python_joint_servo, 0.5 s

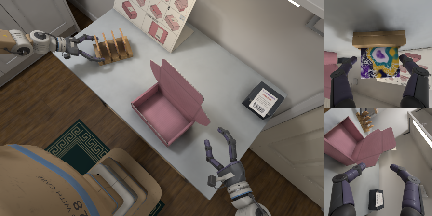R joints 66 65 -94 106 3 15 93, 472 -180 1063, 50 83 -24, 47 -3 88, 59, tips 0 -38 146, 0 38 147. L joints 66 68 -120 75 21 16 -6, 495 457 900, 75 -39 -53, 46 89 0, 103, tips 0 60 146, 0 -60 147. Torso joints 571. Base. Camera 256 -121 1670, 27 20 -94, 67 -74 4
right.servo_j([1.150, 1.131, -1.637, 1.854, 0.051, 0.256, 1.620])
right.gripper.move(0.059)
right.move_thumb(0.000, -0.038, 0.146)
right.move_index(0.000, 0.038, 0.147)
left.servo_j([1.143, 1.194, -2.089, 1.302, 0.371, 0.282, -0.107])
left.gripper.move(0.103)
left.move_thumb(0.000, 0.060, 0.146)
left.move_index(0.000, -0.060, 0.147)
torso.move(0.571)
base.move(0.000, 0.000, 0.000)

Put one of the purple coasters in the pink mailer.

right.gripper.move(0.060)
left.gripper.move(0.089)
left.move_thumb(0.000, 0.053, 0.147)
left.move_index(0.000, -0.050, 0.147)
